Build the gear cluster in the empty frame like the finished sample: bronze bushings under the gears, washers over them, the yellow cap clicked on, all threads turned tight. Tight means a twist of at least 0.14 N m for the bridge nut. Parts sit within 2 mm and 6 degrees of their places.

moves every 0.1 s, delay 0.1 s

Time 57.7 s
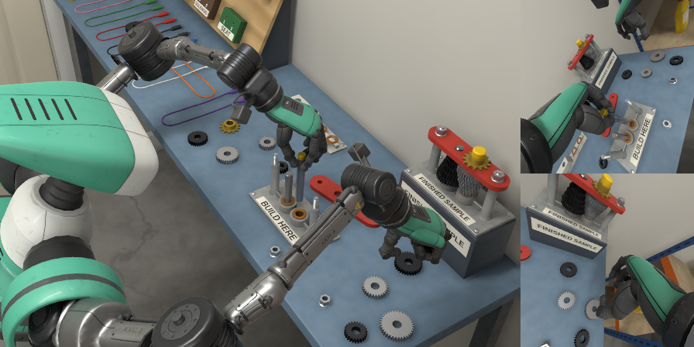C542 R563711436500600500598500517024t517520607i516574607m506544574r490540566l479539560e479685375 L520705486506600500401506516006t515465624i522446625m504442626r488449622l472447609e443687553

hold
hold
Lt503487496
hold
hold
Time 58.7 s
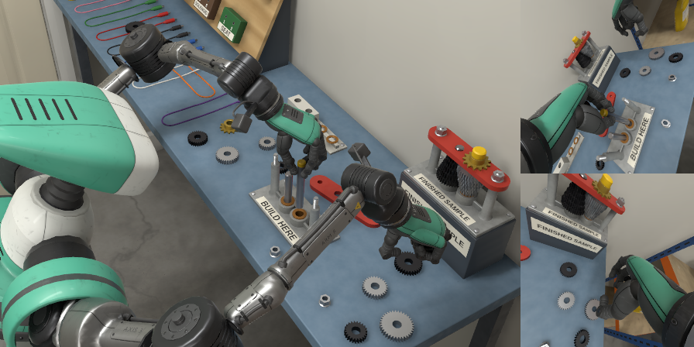C542 R563711436500600500598500517024t517520607i516574607m506544574r490540566l479539560e479685375 L520708485506600500401506516006t515465624i522446625m504442625r488449622l472447609e443688554

L499505500
L499505500
L500505500501501500500
L500505500
L500505500
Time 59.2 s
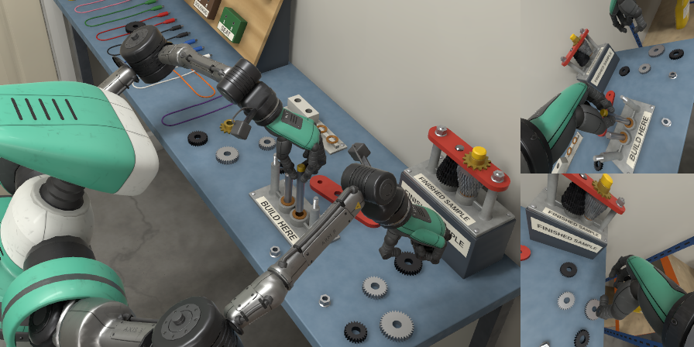C542 R563711436500600500598500517024t517520607i516574607m506544574r490540566l479539560e479685375 L520712486506600501402506517006t515465624i522446625m504442625r488449622l472447609e443690555

L499505500
L499505500
L499505500
L500505500e498500502
L500505500e499500501
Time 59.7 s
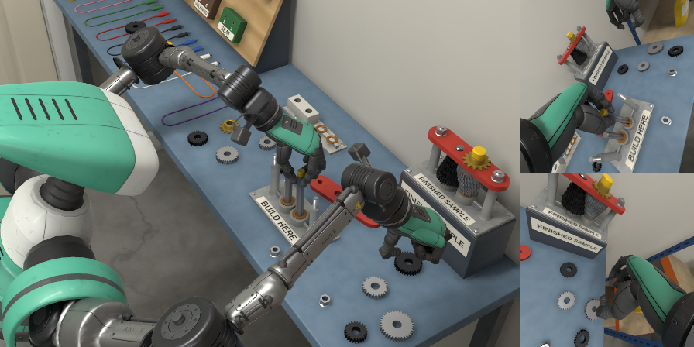C542 R563711436500600500598500517024t517520607i516574607m506544574r490540566l479539560e479685375 L520715486506600501402506517006t515465624i522446625m504442625r488449622l472447609e443691556

L499505500e499500501
L499504499
L499505499
L500505500
hold
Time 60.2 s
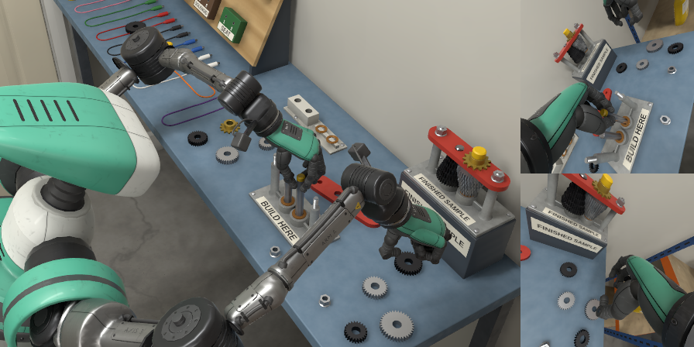C542 R563711436500600500598500517024t517520607i516574607m506544574r490540566l479539560e479686375 L520718486506600501402506517006t515465624i522446625m504442625r488449622l472447609e443691556

Li498509496m501506497
L499499500
hold
hold
Lt502493498i499505498m500503498
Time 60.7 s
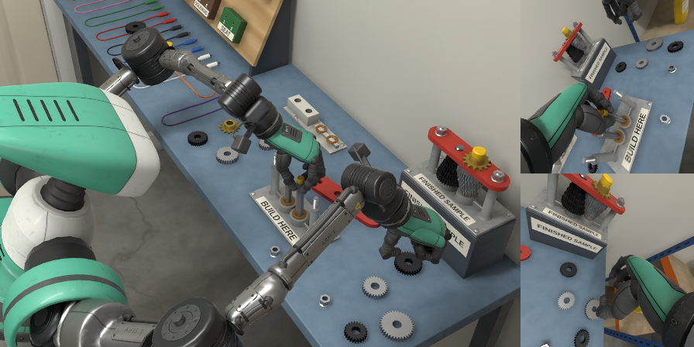C542 R563711436500600500598500517024t517520607i516574607m506544574r490540566l479539560e479686375 L520719486506600501402506517006t515465624i521446625m504442625r488449622l472447609e443692556

Lt500499500i500501500m500501500
Lt500501500i500499500m500499500r500499500l500499500
Lt500501500i500499500m500498500r500498500l500498500
Lt500502500i500498500m500498500r500497500l500497500
Lt500502500i500497500m500497500r500496500l500496500
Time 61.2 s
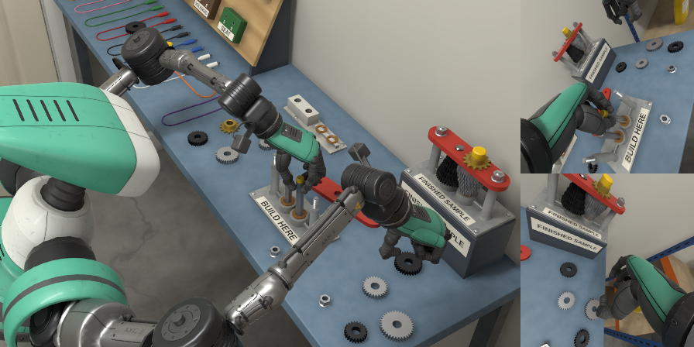C542 R563711436500600500598500517024t517520607i516574607m506544574r490540566l479539560e479686375 L520719486506600501402506517010t515467625i521444625m504440625r488448622l472446609e443692556

Lt500507500i500490500m500493500r500489500l500490500
Lt500511500i500485500m500488500r500484500l500485500
Lt500513500i500484500m500487500r500482500l500482500
Lt500509500r500487500l500486500
hold
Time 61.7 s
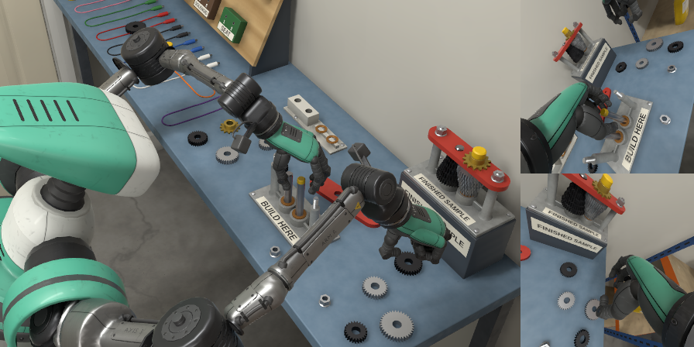C542 R563711436500600500598500517024t517520607i516574607m506544574r490540566l479539560e479686375 L520719486506600501402506517038t515480625i521427626m504426626r488429622l472427609e443692556

Lt500501500r500497500
hold
hold
L500493500
L500479500
L504468503500499499500
